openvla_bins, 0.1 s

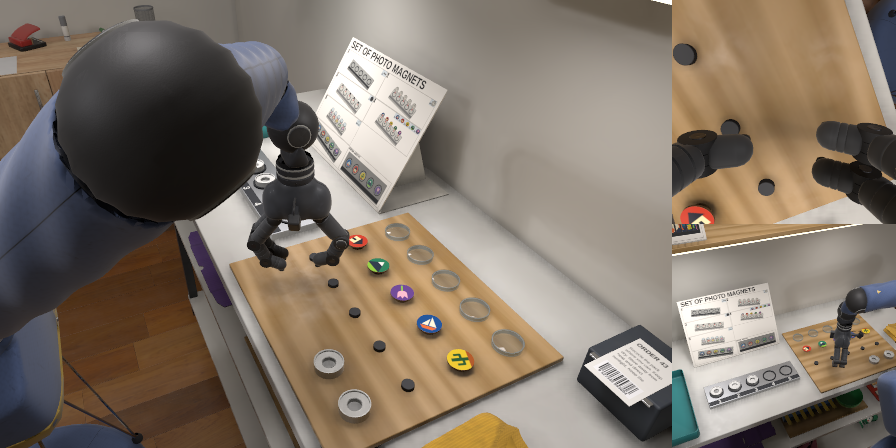R -63 69 947, 0 81 59, -100 -3 4, 44, tips 0 -34 159, 15 32 160, -15 33 160. Base. Camera 672, 0 -82 -57

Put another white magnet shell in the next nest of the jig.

133 138 113 128 129 129 74 128 128 128 128 128 128 128 128 128 128 128 128
